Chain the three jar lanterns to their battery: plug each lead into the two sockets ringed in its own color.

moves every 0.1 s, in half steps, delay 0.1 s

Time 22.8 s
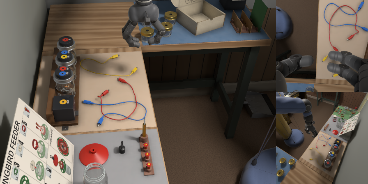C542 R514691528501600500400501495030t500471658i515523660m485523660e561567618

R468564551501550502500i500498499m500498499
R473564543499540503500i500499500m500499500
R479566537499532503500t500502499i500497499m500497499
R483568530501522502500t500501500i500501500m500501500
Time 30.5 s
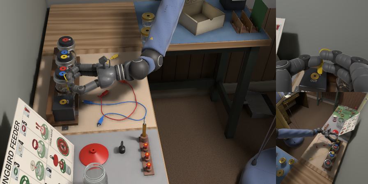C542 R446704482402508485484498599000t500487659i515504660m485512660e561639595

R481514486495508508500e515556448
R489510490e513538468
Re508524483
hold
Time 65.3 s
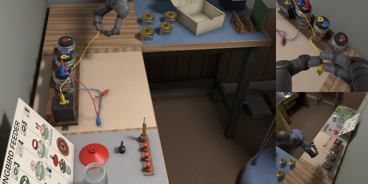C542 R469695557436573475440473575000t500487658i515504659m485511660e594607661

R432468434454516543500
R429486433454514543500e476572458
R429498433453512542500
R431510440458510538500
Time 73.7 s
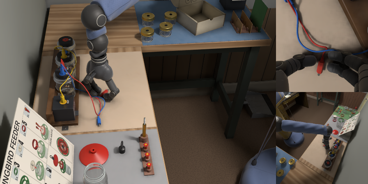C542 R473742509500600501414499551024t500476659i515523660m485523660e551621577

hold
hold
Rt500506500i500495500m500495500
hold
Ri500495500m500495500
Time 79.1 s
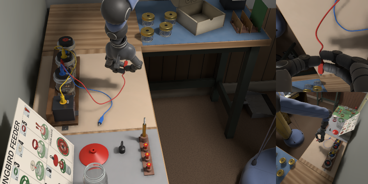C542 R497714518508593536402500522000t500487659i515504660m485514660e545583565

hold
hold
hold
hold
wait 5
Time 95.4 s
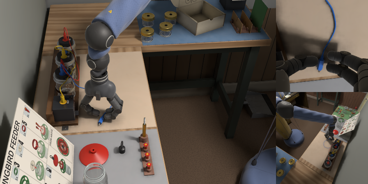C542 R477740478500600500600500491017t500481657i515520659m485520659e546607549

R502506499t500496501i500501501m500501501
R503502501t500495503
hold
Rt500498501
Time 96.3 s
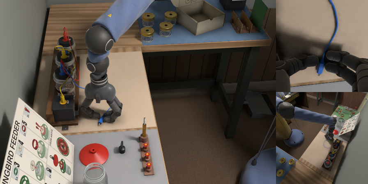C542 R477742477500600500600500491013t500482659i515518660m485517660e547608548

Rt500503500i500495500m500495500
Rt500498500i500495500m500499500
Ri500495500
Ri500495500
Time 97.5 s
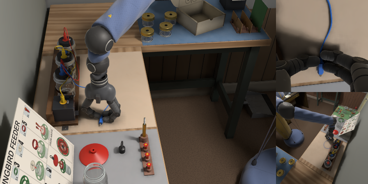C542 R477743477500600500600500491003t500484658i515506659m485513660e547609548

hold
R503492501
R503484501
R502470499499504503500
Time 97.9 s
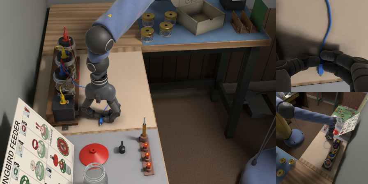C542 R477742477500600500600499491002t500485658i515506659m485513660e547608548

R503454501498510504500t500504498i500498499m500496498
R504438502495526508500
R503426505490544511500t500505498i500497499
R504422510484564515500m500495498
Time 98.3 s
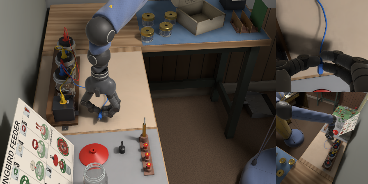C542 R476734478497600498598503482002t500485658i515505659m485513660e546604555

R500418514477580519500t500505498i500497499
R496422519470588519500t500506497i500496498m500494497e516502618
R492426521462592519500e520506613
R491432527456592516500
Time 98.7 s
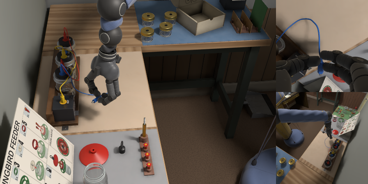C542 R475717480480597489574507433001t500485658i515505659m485513660e547601579

R488434534449592513500
R482436540444590509500
R480440543439588508500e544530607
R476446548433584507500e549530604
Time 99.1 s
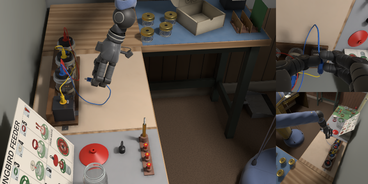C542 R472703487458588477515482403000t500485658i515504659m485513660e554605603

R475452554429580504500e556534607
R471458559423574502500e560538599
R468464558419570499500e562536594
R466470562413566498500
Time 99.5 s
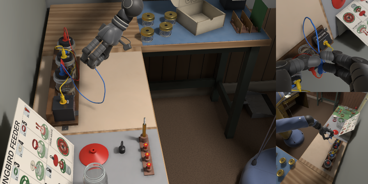C542 R465693498439572467463438431000t500485658i515504659m485513660e565611625

R464476563411560497500
R462482564409554494500
R460488563406550493500e550538549
R458494564401544494500e541538535
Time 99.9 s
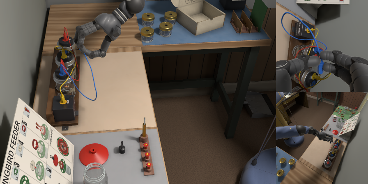C542 R457687511425552459442418502000t500485658i515504659m485512660e577618640

R458500564399538493500
R460506563399530490500
R459512562402524491500
R457518556415518492500e515568483
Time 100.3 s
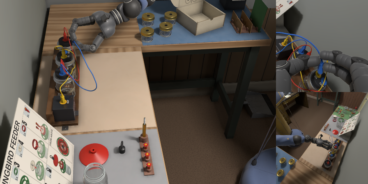C542 R447686524415527455447451569000t500485658i515504659m485512660e586626647

R459526547429512496500e506566472
R464528537448508497500
R473528524467504500500
R482518516484502501500
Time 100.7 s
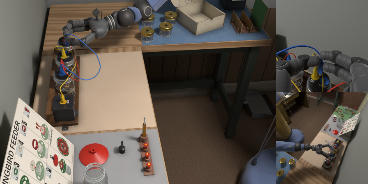C542 R438690535412508454454496589000t500485658i515504659m485512660e588638644

R491516508
R495502503498502501500
hold
hold
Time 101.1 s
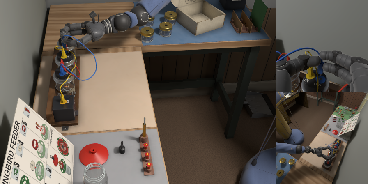C542 R435694537411505454454503589000t500485658i515504659m485512660e588642641

hold
hold
hold
R503496498
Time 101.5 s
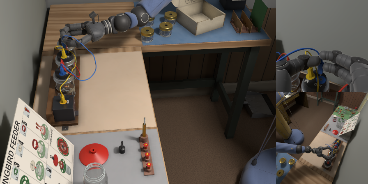C542 R435694537411505455455503589000t500486658i515504659m485512660e588642641

hold
R503496498
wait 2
R502498499
R502502499502498499500
R502504499504498500500
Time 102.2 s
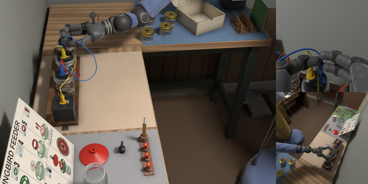C542 R434694537411505455455503589000t500486658i515504659m485512660e588643640

R500504500504500500500
R499506498504500500500
R502506499
R502506499
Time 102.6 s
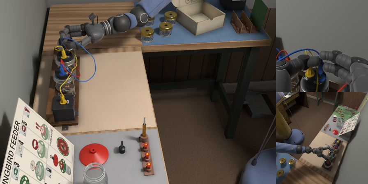C542 R434696537411507454454501589000t500486658i515504659m485512660e587643640

R503508498
R503508498
R504508500
R506512501502500499500
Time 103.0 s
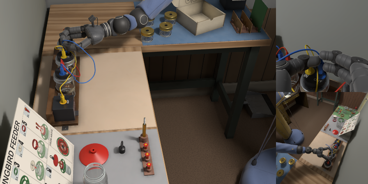C542 R434698537411507454454501589000t500486658i515503659m485513660e588644639

R504514500
R503514501
R504518500
R504518500501500502500
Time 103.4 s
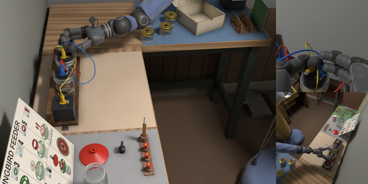C542 R434700537411507454454500589000t500486658i515503658m485513660e588645639

R507520500e495508489
R507524500e496508490
R504526500502500499500e498512489
R502498499500500500500e498502497
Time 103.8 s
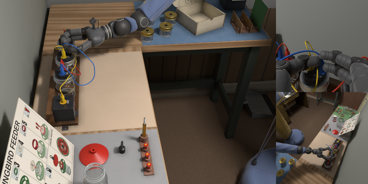C542 R434700537411506454454500589000t500486658i515504659m485512660e587645638

R502498499502500499500
hold
hold
hold
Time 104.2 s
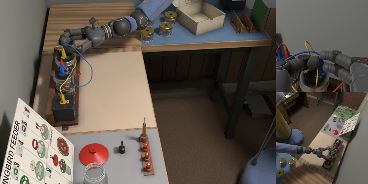C542 R434700537411507454454500589000t500485658i515504659m485512660e587644638

hold
R504498500i500498499
R506496501t500499499i500507501m500502500
R506496501t500487501i500521502m500514501
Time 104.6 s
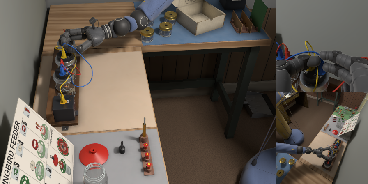C542 R434700537411507454454499589000t500485658i515504659m485512660e587644639

R508498502t500479501i500527501m500521500
R514494503t500481502i500521500m500519500
R522490505i500519499m500513500
R534486509i500514499m500508500
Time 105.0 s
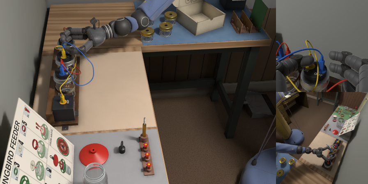C542 R436701538411507454454499589038t500468659i515527660m485530660e588643640

R547484511i500509500m500504500
R561476511t500500499i500500501m500501500
R572466509i500496501m500498500
R581460508e528460548
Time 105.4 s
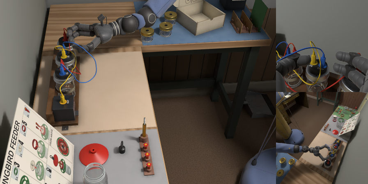C542 R445697540411507455455499589052t500464660i515539660m485537660e592640647

R581454508e526454548
R575456507
R564460504
R546468502
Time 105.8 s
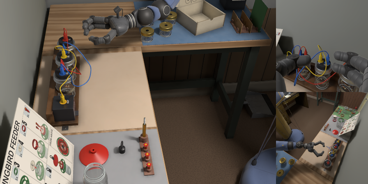C542 R461689542411508455455499589048t500464659i515535660m485535660e598630657

R530478502
R516488499
hold
hold
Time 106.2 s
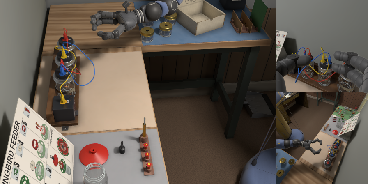C542 R468685543411507455454499589048t500464659i515535660m485535660e601626661

hold
hold
hold
hold
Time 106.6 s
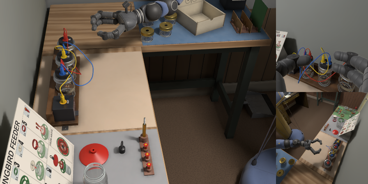C542 R468685543411507454454500589048t500464659i515535660m485535660e601626661

hold
hold
hold
hold
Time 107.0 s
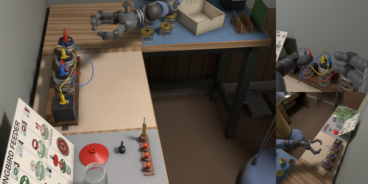C542 R468685543411507454454499589048t500464659i515535660m485535660e601626661

hold
hold
hold
hold
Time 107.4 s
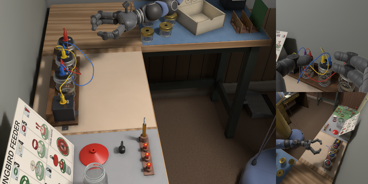C542 R468685543411507454454499589048t500464659i515535660m485535660e601626661

hold
hold
hold
hold
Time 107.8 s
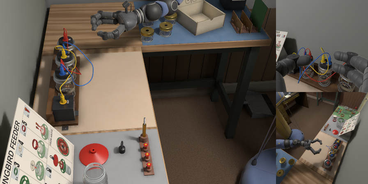C542 R468685543411507454454499589048t500464659i515535660m485535660e601626661

hold
hold
hold
hold
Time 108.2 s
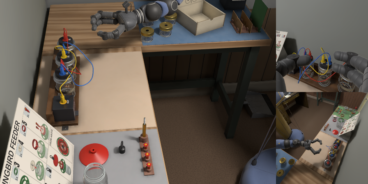C542 R468685543411507454454499589048t500464659i515535660m485535660e601626661

done
